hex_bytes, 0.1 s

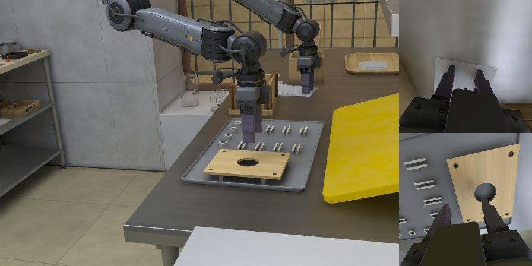R 100 436 1179, 0 100 0, -32 0 -95, 62. L 356 510 1799, 0 100 0, -44 0 -90, 42. Base. Camera 523, -2 34 94, 100 7 0

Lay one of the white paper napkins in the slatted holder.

80080080080080080057D8057FB7FE800800800A8E800800800
